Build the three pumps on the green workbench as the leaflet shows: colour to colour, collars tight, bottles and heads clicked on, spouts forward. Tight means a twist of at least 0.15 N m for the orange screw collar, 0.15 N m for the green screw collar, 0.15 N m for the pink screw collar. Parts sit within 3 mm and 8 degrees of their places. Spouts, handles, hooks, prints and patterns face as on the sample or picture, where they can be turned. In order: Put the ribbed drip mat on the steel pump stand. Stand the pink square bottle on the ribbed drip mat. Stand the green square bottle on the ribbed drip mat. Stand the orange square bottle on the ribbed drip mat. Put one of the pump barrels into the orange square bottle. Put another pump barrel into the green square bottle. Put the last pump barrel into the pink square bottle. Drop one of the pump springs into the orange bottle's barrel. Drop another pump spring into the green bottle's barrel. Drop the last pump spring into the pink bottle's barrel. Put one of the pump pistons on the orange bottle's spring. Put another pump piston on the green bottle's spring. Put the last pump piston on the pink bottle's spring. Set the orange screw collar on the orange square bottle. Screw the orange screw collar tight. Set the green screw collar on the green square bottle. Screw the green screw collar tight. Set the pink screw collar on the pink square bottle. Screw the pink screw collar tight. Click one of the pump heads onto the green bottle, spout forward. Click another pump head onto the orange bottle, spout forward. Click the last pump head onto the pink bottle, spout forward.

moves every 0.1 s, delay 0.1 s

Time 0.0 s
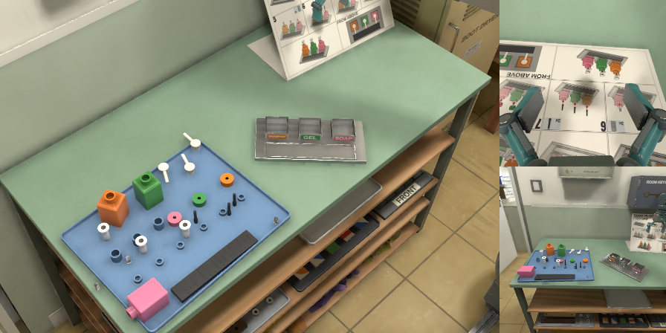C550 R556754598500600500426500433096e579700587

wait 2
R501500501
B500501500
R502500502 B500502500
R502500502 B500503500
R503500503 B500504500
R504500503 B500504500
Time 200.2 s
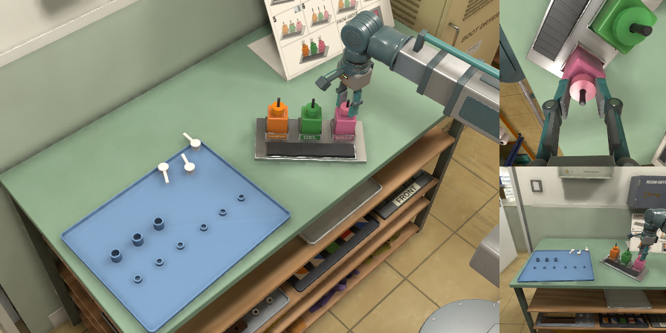C550 R562767521500600500460499592031e582712505

R500502500499572500500
R501502500499568500510
R501501500499551500509
R501501500499527500500
R500500500500491500500
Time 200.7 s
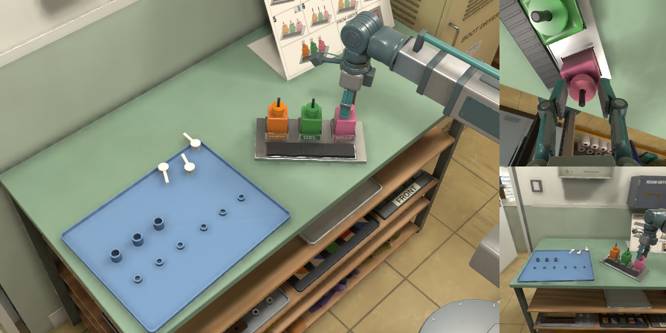C550 R562768521500600500539500592041e582713505

R500500500500460500500
R500500500500440500500
R500500500500433500500
R500500500500431500500
R500500500500430500500
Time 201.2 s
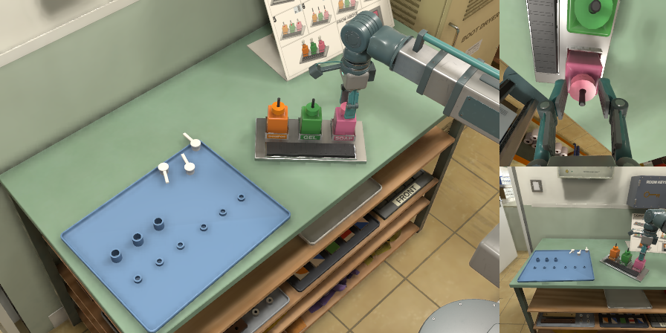C550 R562768521500600500478500598040e582713505

R500500500500430500500
R500500500500430500500
R500500500500430500500
R500500500500430500500
R500500500500430500500
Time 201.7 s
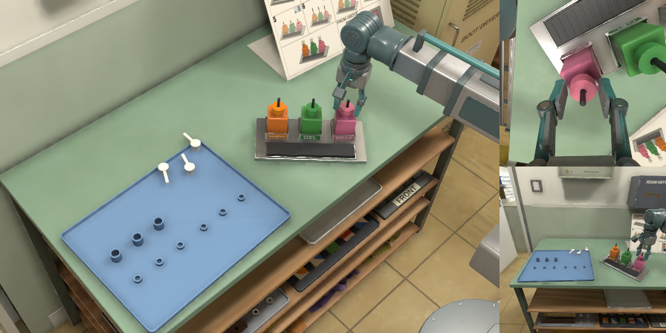C550 R562768521500600500406500533040e582713505

R500500500500430500500
R500500500500430500500
R500500500500430500500
R500500500500430500500
R500500500500431500500
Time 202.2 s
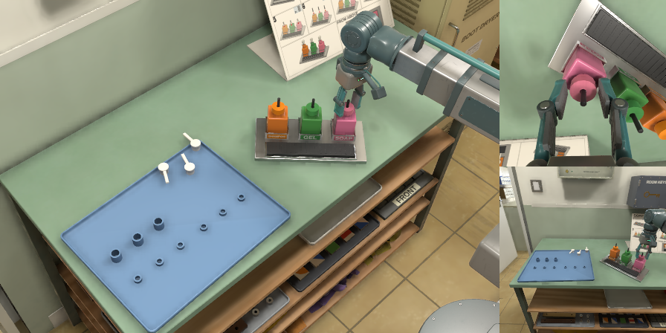C550 R562768521500600500422500438040e582713505

R500500500500431500500
R500500500500430500500
R500500500500430500500
R500500500500430500500
R500500500500430500500
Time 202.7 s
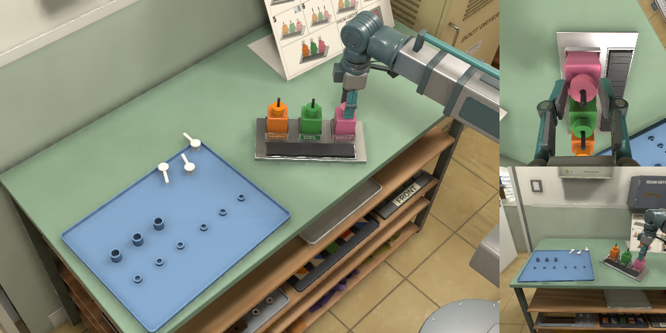C550 R562768521500600500511500401040e582713505

R500500500500430500500
R500500500500430500500
R500500500500430500500
R500500500500430500500
R500500500500433500485
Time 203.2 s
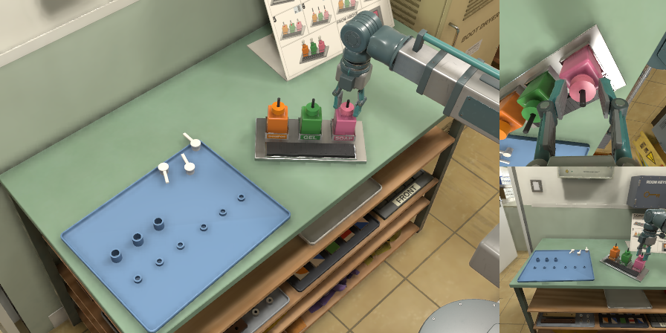C550 R562768521500600500590500457040e582713506

R500500500500450500500
R500500500500469500500
hold
hold
hold
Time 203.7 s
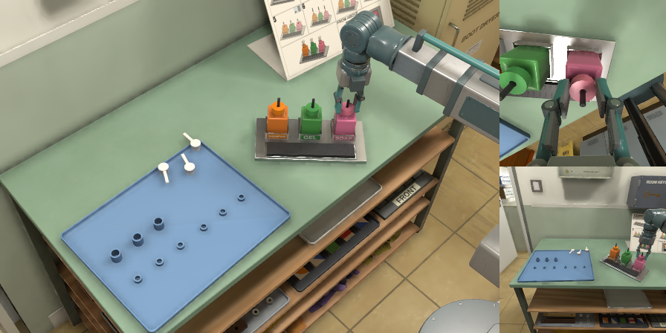C550 R562768521500600500599500512032e581712505

hold
R500500500500500500490
hold
hold
R500500500500522500500
R500501500500545500500
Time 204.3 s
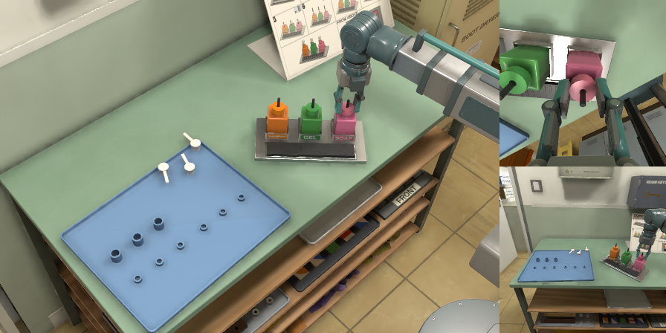C550 R562768521500600500599500511032e581712505

R500501500500562500500
R500501500500568500500
R500501500500569500500
R500501500500570500500
R500501500500570500500
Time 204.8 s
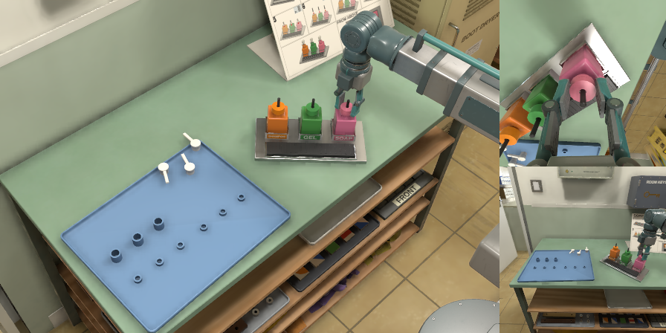C550 R562768521500600500572500430032e581713506

R500501500500570500500
R500501500500570500500
R500501500500570500500
R500501500500570500500
R500501500500570500500
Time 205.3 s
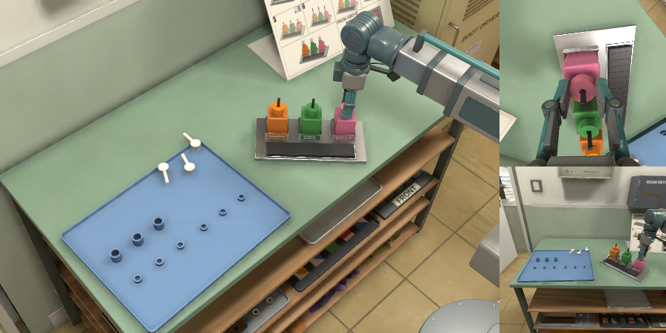C550 R562768521500600500479500402032e582713505

R500501500500571500500
R500501500500571500500
R500501500500570500500
R500501500500570500500
R500501500500570500500
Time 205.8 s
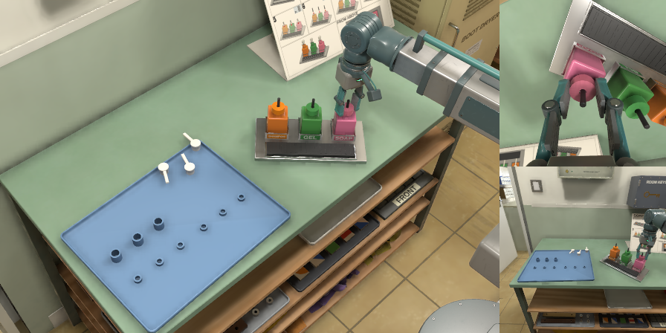C550 R562768521500600500403500476032e582713505

R500501500500570500500
R500501501500570500500
R500501501500570500500
R500501500500571500500
R500501500500571500500
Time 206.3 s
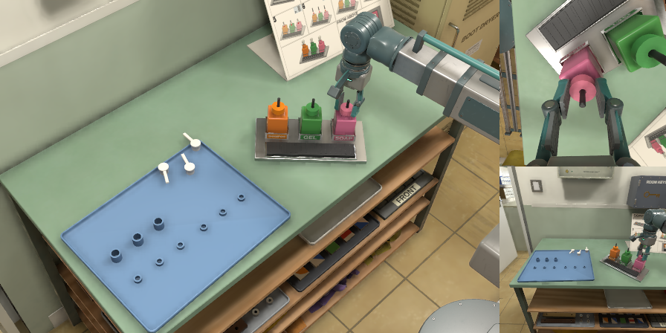C550 R562768521500600500422500562032e582713505

R500501500500570500500
R500501500500570500500
R501501500500570500500
R501501500500567500510
R501501500500550500508
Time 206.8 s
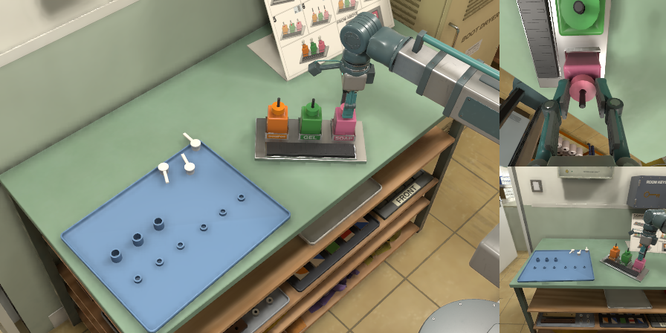C550 R562768521500600500521500598032e581713505

R501500500500526500500
R500500500500491500500
R499500500500461500500
R499500500500442500500
R500500500500434500500
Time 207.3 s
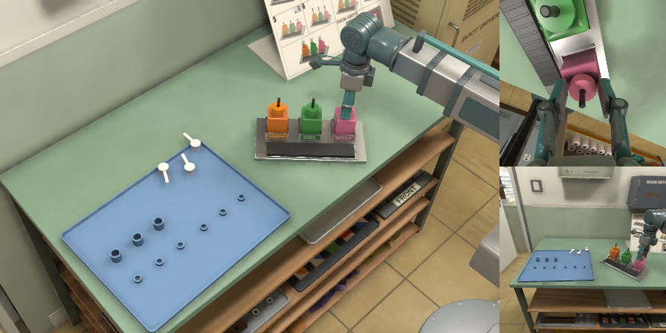C550 R562769521500600500509500600040e581713505

R500500500500432500500
R500500500500432500500
R500500500500432500500
R500500500500432500500
R500500500500432500500
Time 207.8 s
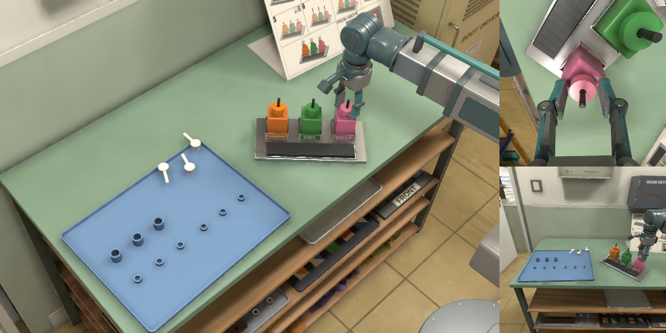C550 R562769521500600500428500570040e582713505

R500500500500432500500
R500500500500432500500
R500500500500431500500
R500500500500431500500
R500500500500432500500
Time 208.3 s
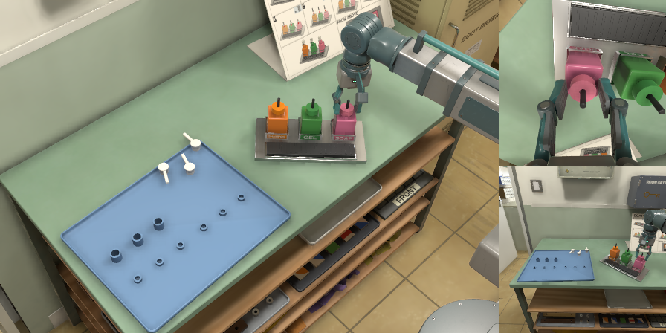C550 R562769521500600500402500479040e582713505

R500500500500432500500
R500500500500432500500
R500500500500432500500
R500500500500432500500
R500500500500431500500
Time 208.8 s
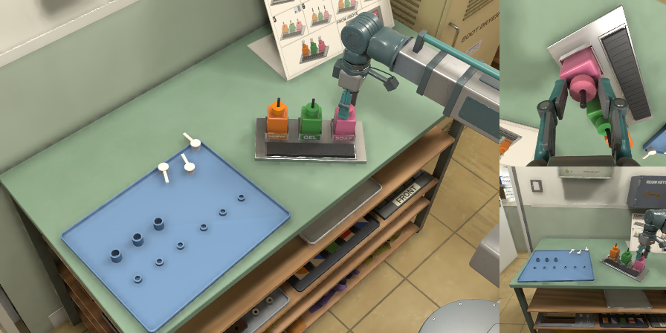C550 R562768521500600500473500404040e582713506

R500500500501431500500
R500500500501431500500
R500500500501432500500
R500500500500432500500
R500500500500432500500
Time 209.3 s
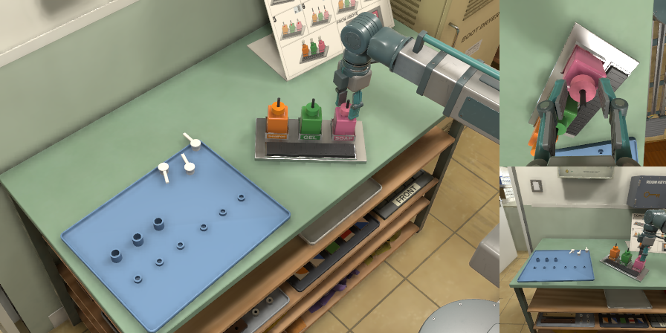C550 R562768521500600500558500419040e582713505

R500500500500432500500
R500500500500432500500
R500500500500432500500
R500500500500435500485
R500500500500450500500
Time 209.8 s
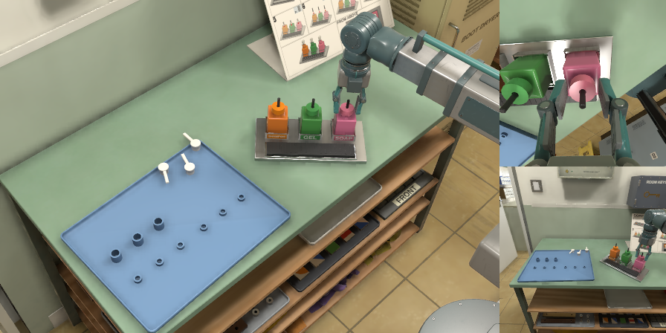C550 R562768521500600500600500504040e582713505

R500500500500469500500
hold
R500500500500495500500
hold
hold
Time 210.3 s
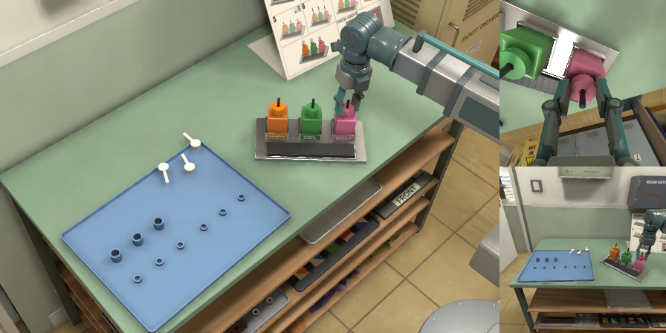C550 R562768521500600500592500539032e582713506

R500500500500500500490
hold
hold
hold
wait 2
R500500500500523500500
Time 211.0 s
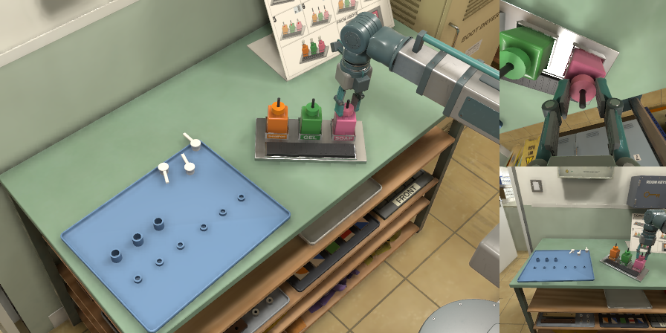C550 R562768521500600500592500539032e582713506

R500500500500545500500
R500500500500563500500
R500500500500568500500
R500500500500570500500
R500500500500571500500
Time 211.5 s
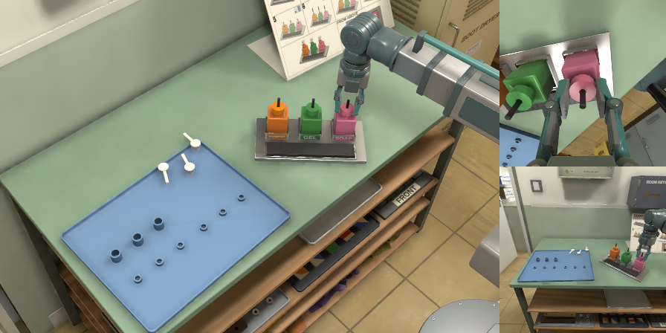C550 R562769521500600500596500471032e582713505

R500500500500571500500
R500500500500571500500
R500500500500571500500
R500500500500571500500
R500500500500570500500
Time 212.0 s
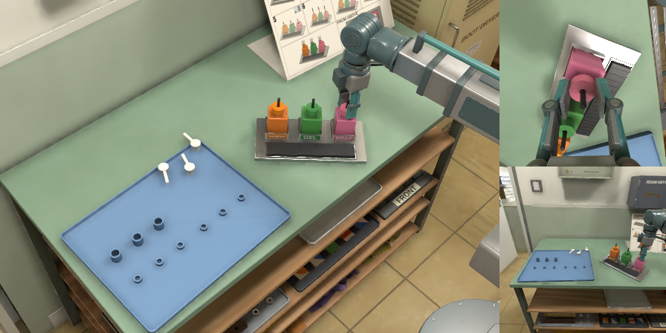C550 R562769521500600500525500403032e582713505

R500500500499570500500
R500500500499571500500
R500500500500571500500
R500500500500571500500
R500500500500571500500
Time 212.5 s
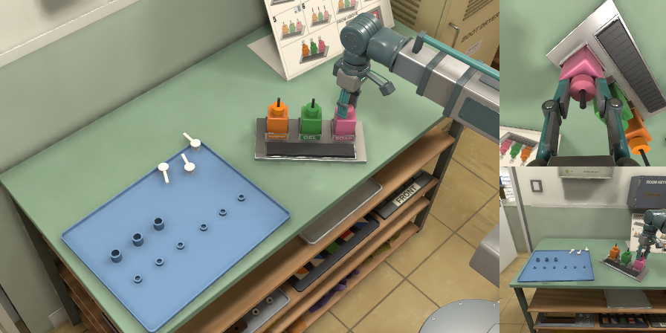C550 R562769521500600500423500436032e581713505

R500500500500571500500
R500500500500571501500
R500500500500571501500
R500500500500570501500
R500500500500570501500
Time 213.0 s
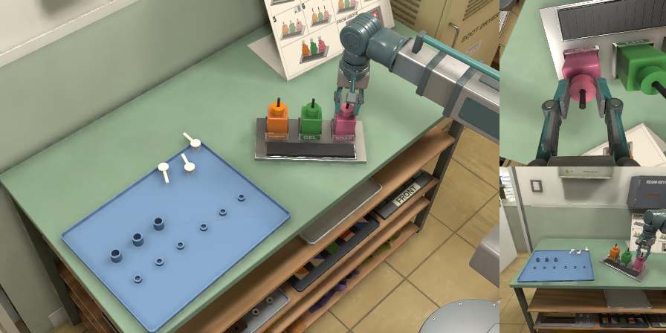C550 R562769521500600500405500532032e581713505

R500500500500571500500
R500500500500571500500
R500500500500569500500
R500500500500562500500
R500500500500552500500
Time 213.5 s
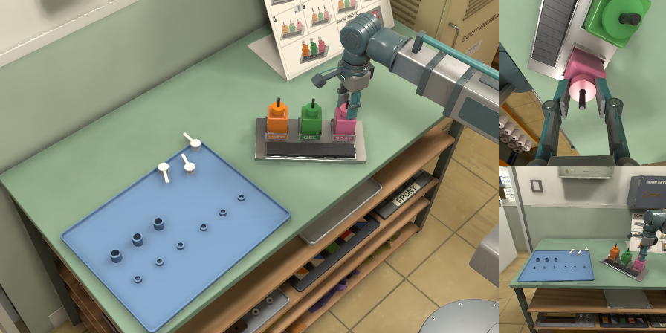C550 R562769521500600500467500594032e581714506

R500500500500539500500
R500500500500529500500
R500500500500519500500
hold
hold
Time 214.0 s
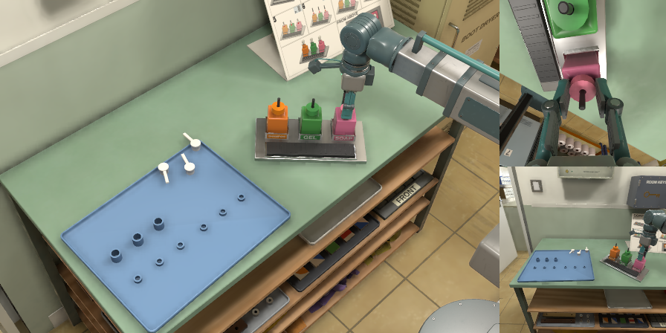C550 R562769521500600500514500599032e581714506

hold
hold
R500500500500501500510
hold
hold
hold
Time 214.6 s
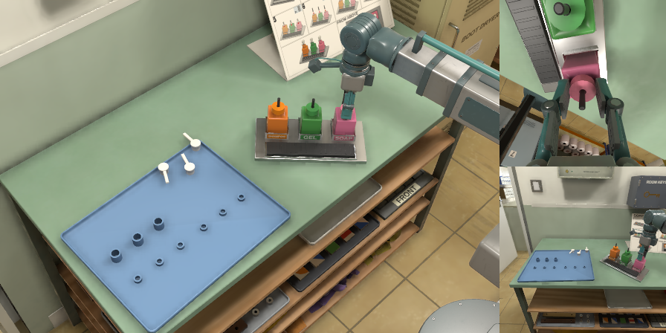C550 R562769521500600500516500599037e581714506

hold
hold
R500493500
R500482500
R496472499500498500500
R488467496500494500500
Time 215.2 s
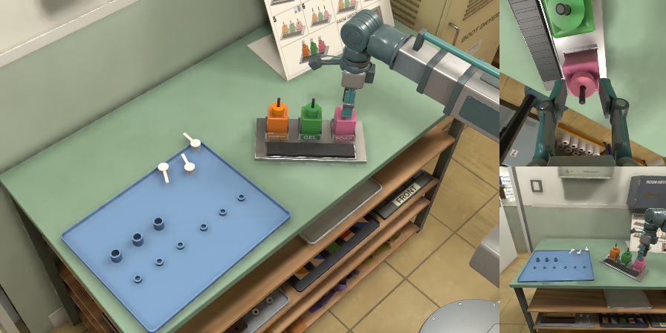C550 R562764521500600500516500599042e581710506

R478471493500488500500
R468479489500483500500
R461488487500479500500
R457493486500477500500
R455495486500476500500
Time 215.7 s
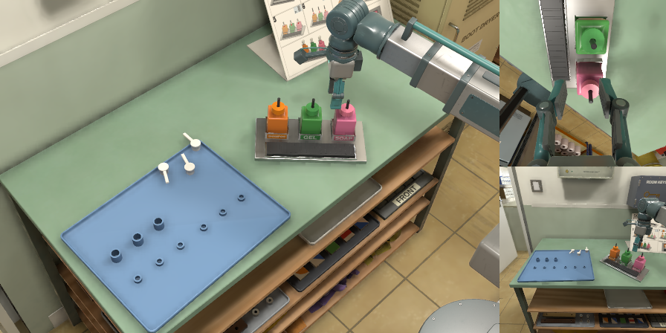C550 R549756517500600500492500600042e569702503

R454497485500476500500
R453498484500476500500
R453500484500476501500
R454502485500476501500
R454503485500476501500
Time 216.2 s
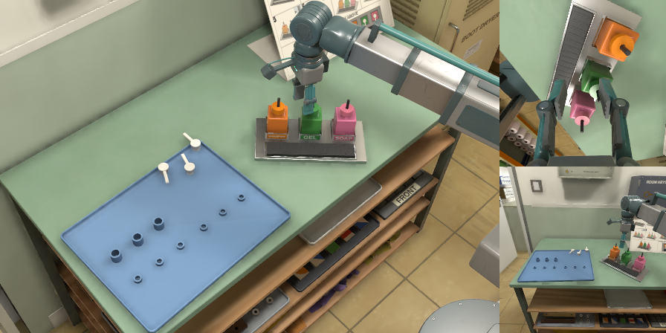C550 R530755511500600500458500591042e551702498

R454505485500476500500
R454506485500476500500
R454508485499476500500
R454509485499476500500
R454511485500476500500
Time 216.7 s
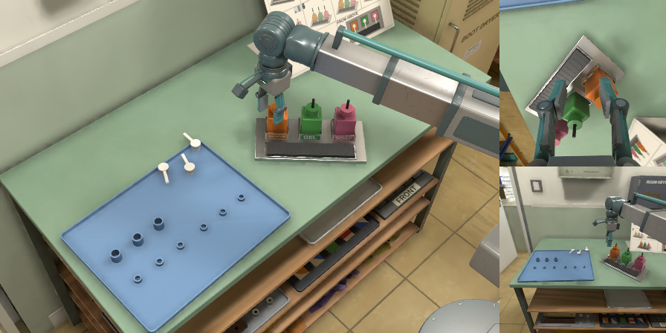C550 R512757505500600500432500573042e537703495

R454512485500476500500
R454514484500476501500
R454516485500476501500
R454517484500476501500
R454518485500476500500
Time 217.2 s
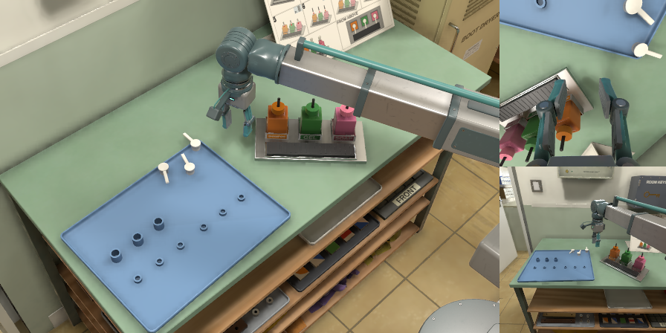C550 R493763499500600500411500545042e518707490

R454520485500476500497
R454522485500476500500
R455523485500476500500
R456524485500476500500
R465526489500480500500
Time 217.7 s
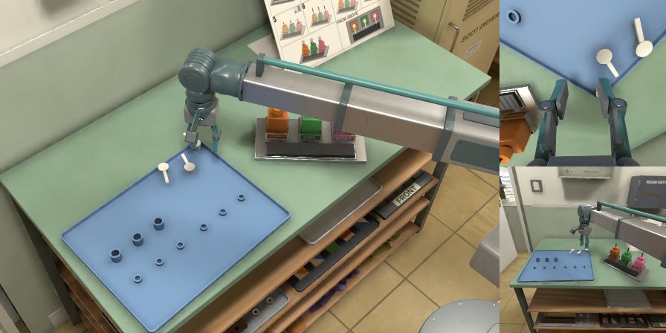C550 R473772492500600500401500511039e499715485

R477528492
R489523496
R496515499
hold
hold
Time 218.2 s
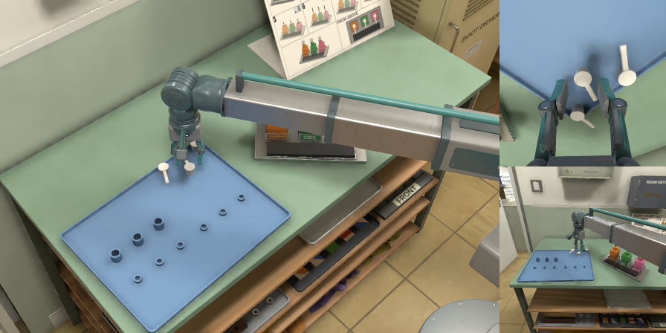C550 R466781490500600500400500497039e490724482

hold
R500507500
R500515500500499500500
R500520500
R500521500
R500515500
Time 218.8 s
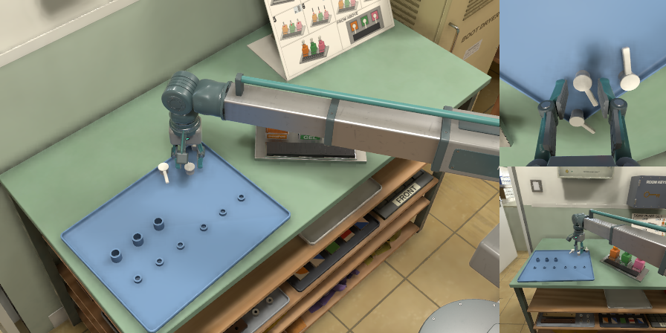C550 R465785490500600500400500496039e490727483

R500510500
hold
hold
hold
R500500500500500500480
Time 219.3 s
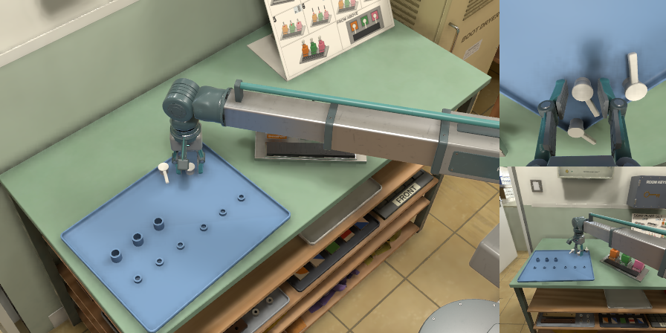C550 R466789490500600500400500496039e490731483

hold
hold
hold
hold
hold
hold
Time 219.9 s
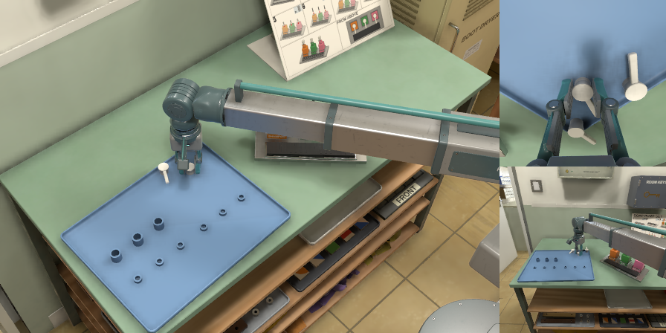C550 R465789490500600500400500496024e490731483

R500500500500500500492
R501495500
R503485501500499500500
R507477503500494500500
R513475506500487500500
R519477508499481500500
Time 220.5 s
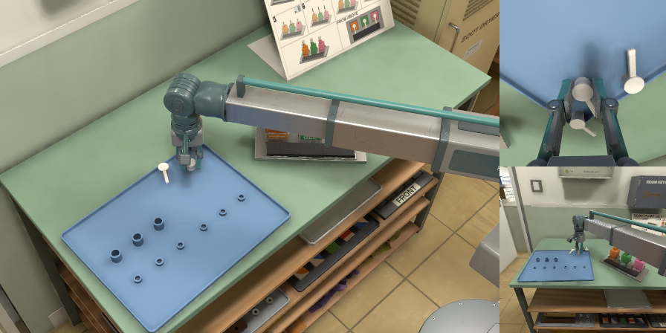C550 R467784490500600500400500492024e490728483

R523479509499477500500
R524480510500475500500
R524480510500475500500
R523481510500475500500
R523482510500476500500
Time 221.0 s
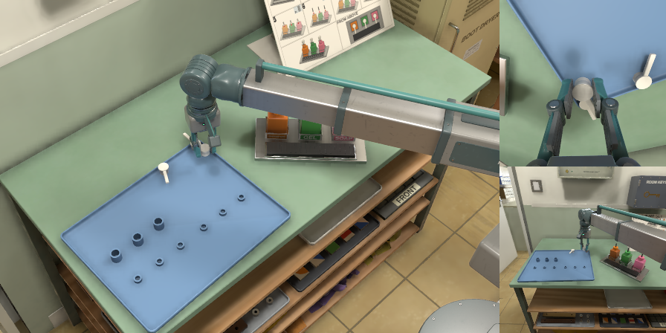C550 R476775494500600500408500460024e499719486

R524482510500476500500
R525482510500476500500
R525483511500475500500
R525484511500475500500
R525485511501475500500
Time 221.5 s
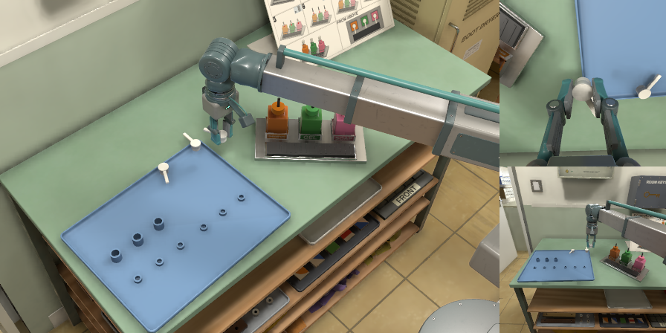C550 R487767499500600500431499428024e511712491

R525485510501475500500
R525486510500476500500
R524487511500476499500
R524488511500476499500
R524489510500475500500
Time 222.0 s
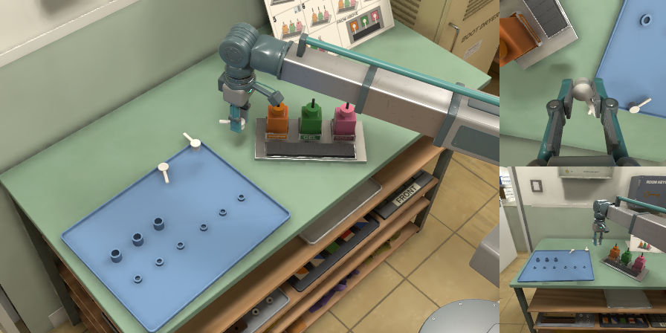C550 R498762503500600500461500408024e521707494

R524489510500475500500
R524490511500475500500
R524491511500475500500
R524491510500475500500
R525492510500476500500
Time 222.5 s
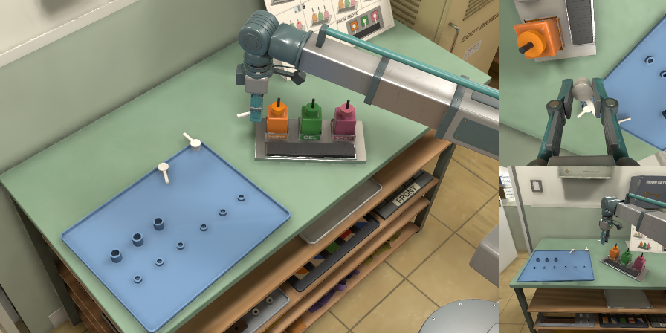C550 R507758507500600500493500400024e529704497

R525492510501476500500
R524493510501476500500
R524494511500475500500
R524495511500475499500
R524496511500475499500
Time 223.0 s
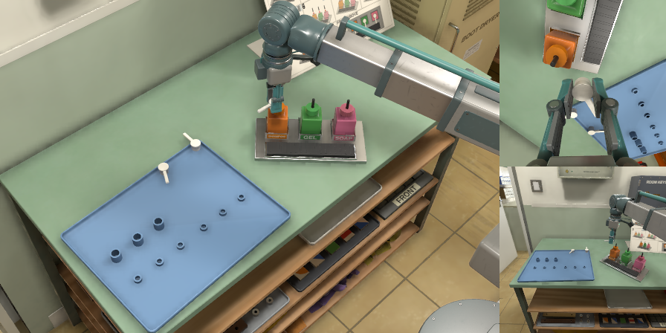C550 R517755512499600500528500404024e539701500

R524496510500475500500
R525497510500476500500
R525497510500476500500
R524498510500476500500
R524499511500475500500
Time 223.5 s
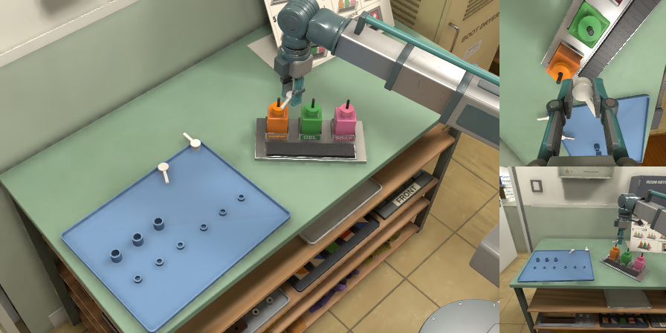C550 R528753516500600500560500420024e548700503

R524499511500475500500
R524500510500475500500
R524500510501475500500
R521503509501479500500
R516509507500484500500
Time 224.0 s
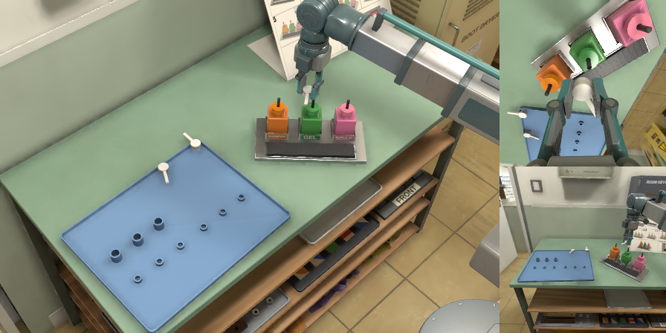C550 R538753520500600500585500447024e558700507

R510511504500491500500
R504508502500495500500
hold
R500501500
hold
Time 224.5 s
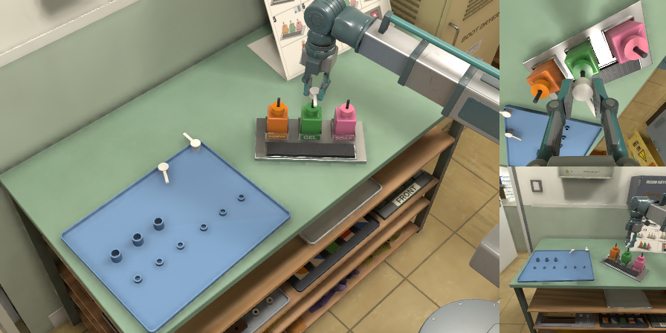C550 R541756522500600500590500457024e562702508

hold
R500503499499500499500
R500505499
R499506499
R499506500500500500490
R500506500500500500500
R500508500
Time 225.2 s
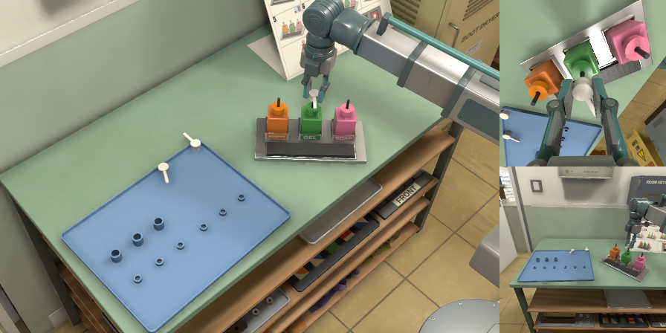C550 R541758522500600499590499457024e561704508

R500510500
R499513500
R499515501
R499516501
R500514501
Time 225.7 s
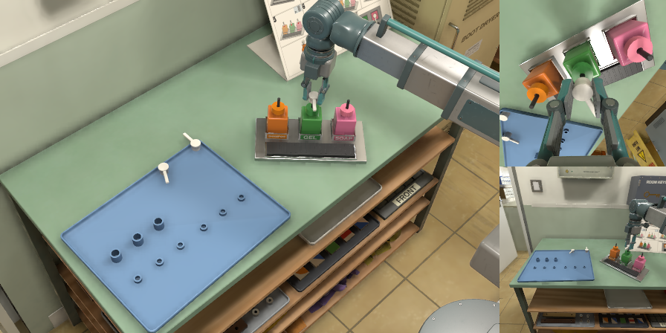C550 R541760522500600499590499457024e561706508

R500513500
hold
hold
R500509500
R500506500499500499500
R500502500497500499500
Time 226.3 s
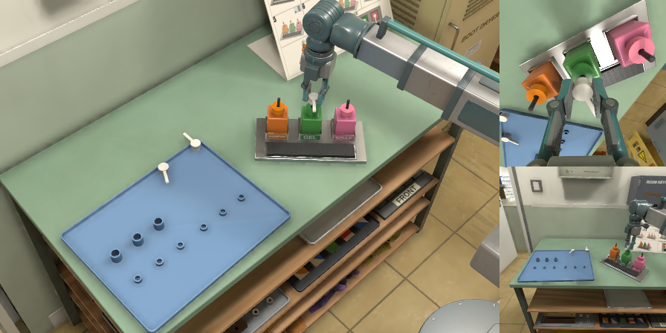C550 R541760522500600500590500457024e561706508

R500499500495500500500
R501499501493500500500
R501499501494500500500
R501501500497500500500
R500503499500500500500
